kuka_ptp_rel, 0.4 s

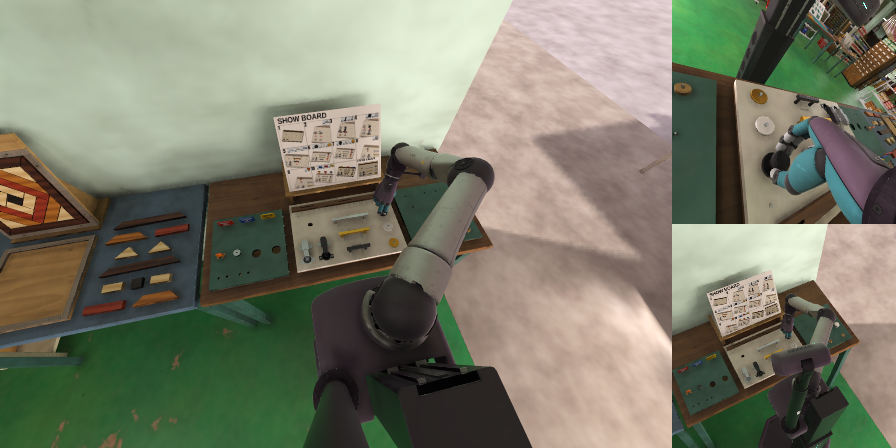R joints 46 86 48 59 142 -87 34, 503 -173 931, 0 0 -100, -79 62 0, 25, tips 16 25 125, 24 65 125, 6 66 125, -10 43 56, -22 42 51. Torso joints 884. Base. Head -12 60. Camera 8 138 1753, 49 -10 -87, -20 -98 0

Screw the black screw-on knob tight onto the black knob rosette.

PTP_REL {A1 -6.64, A2 -2.83, A3 -2.80, A4 6.06, A5 -16.86, A6 -2.31, A7 -26.65}
GRIP(35.2)
SET_thumb({thumb_x -1.5, thumb_y -10.9, thumb_z 1.3})
SET_index({index_x 0.4, index_y 7.1, index_z 0.7})
SET_middle({middle_x -0.1, middle_y 6.6, middle_z 0.6})
